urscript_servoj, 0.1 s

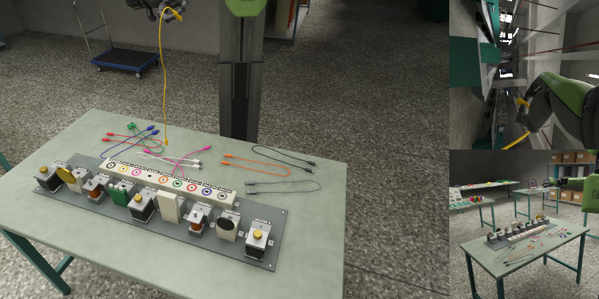R joints -1 86 117 22 34, 522 -252 558, 89 30 -34, -9 85 51, 1, tips 20 35 106, 19 58 109, 6 45 63, -10 44 56. Torso joints 863. Base. Camera 1412 -138 796, -75 2 -66, 4 100 -1
servoj([-0.0207, 1.4999, 2.0426, 0.3855, 0.5985])
rq_move(251)
set_thumb([0.020, 0.035, 0.106])
set_index([0.019, 0.058, 0.109])
set_middle([0.006, 0.045, 0.063])
set_ring([-0.010, 0.044, 0.056])
set_torso([0.863])
set_base([0.000, 0.000, 0.0000])

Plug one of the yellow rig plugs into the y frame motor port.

servoj([-0.0394, 1.5093, 1.9842, 0.6081, 0.4030])
rq_move(255)
set_thumb([0.021, 0.043, 0.102])
set_index([0.020, 0.050, 0.104])
set_middle([0.006, 0.044, 0.063])
set_base([0.000, 0.000, -0.0004])
